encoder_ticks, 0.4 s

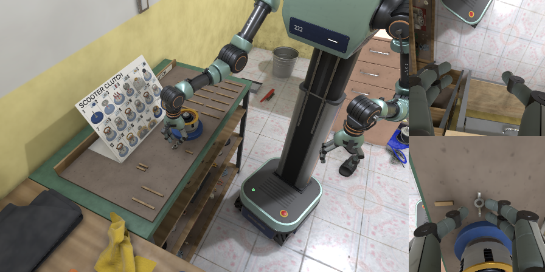R joints 33 4 56 1 -88 67, 588 -280 65, 2 -3 -100, 35 -94 4, 25, tips 0 -21 145, 12 20 146, -12 21 147. L joints -21 21 136 21 -112 -43, 288 278 159, 0 -1 -100, -51 86 -1, 78, tips 0 48 145, 12 -47 147, -12 -47 147. Torso joints 891. Base. Camera 1072 423 940, -48 -51 -71, -72 69 -1
2420,2092,2684,2064,1052,2813,25,0,-21,145,12,20,146,-12,21,147,1811,2285,3594,2290,774,1555,78,0,48,145,12,-47,147,-12,-47,147,891,0,0,2048

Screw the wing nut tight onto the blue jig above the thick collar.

2424,2094,2664,2066,1066,2820,24,0,-22,145,12,20,146,-12,20,147,1812,2284,3594,2289,773,1555,79,0,48,145,12,-48,147,-12,-48,147,891,0,0,2048
